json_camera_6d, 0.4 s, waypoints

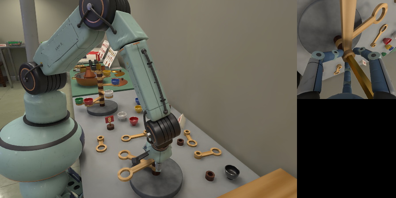R 33 228 681, -3 59 81, -1 -81 59, 30, tips 0 -17 142, 21 15 148, -21 16 148. Base. Camera 595, 2 -92 -40
{"arm": {"position": [0.033, 0.228, 0.681], "rotation": [-1.000, -0.004, -0.029, -0.014, -0.809, 0.587], "gripper": 0.030, "thumb": [0.000, -0.017, 0.142], "index": [0.021, 0.015, 0.148], "middle": [-0.021, 0.016, 0.148]}, "base": [0.000, 0.000, 0.000]}

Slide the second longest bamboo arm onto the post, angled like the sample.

{"arm": {"position": [0.033, 0.223, 0.666], "rotation": [-1.000, -0.006, -0.029, -0.012, -0.817, 0.576], "gripper": 0.057, "thumb": [0.000, -0.036, 0.146], "index": [0.031, 0.019, 0.147], "middle": [-0.031, 0.019, 0.147]}, "base": [0.000, 0.000, 0.000]}
